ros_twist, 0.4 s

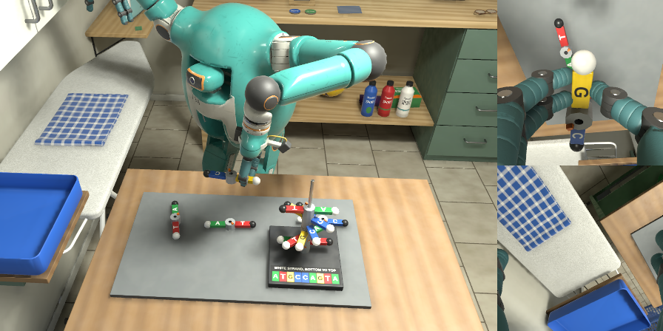R 313 -201 460, 0 0 -100, 0 100 0, 126, tips 0 -75 146, 12 74 147, -12 74 147. L 462 364 236, 4 -14 -99, 94 33 -1, 12, tips 0 16 145, 12 -13 147, -12 -13 146. Base. Camera 1139 822 949, -64 -43 -64, -56 83 0

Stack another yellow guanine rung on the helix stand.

right_twist: {linear: {x: 0.000, y: 0.000, z: 0.000}, angular: {x: 0.00, y: 0.00, z: 0.00}}
right_gripper: {position: 0.126}
right_thumb: {thumb_x: 0.000, thumb_y: 0.000, thumb_z: 0.000}
right_index: {index_x: 0.000, index_y: 0.000, index_z: 0.000}
right_middle: {middle_x: 0.000, middle_y: 0.000, middle_z: 0.000}
left_twist: {linear: {x: -0.087, y: 0.169, z: 0.114}, angular: {x: 0.01, y: 0.03, z: 1.07}}
left_gripper: {position: 0.000}
left_thumb: {thumb_x: 0.000, thumb_y: -0.003, thumb_z: -0.001}
left_index: {index_x: 0.000, index_y: 0.000, index_z: 0.000}
left_middle: {middle_x: 0.000, middle_y: 0.003, middle_z: 0.000}
cmd_vel: {linear: {x: 0.000, y: 0.000}, angular: {z: 0.000}}
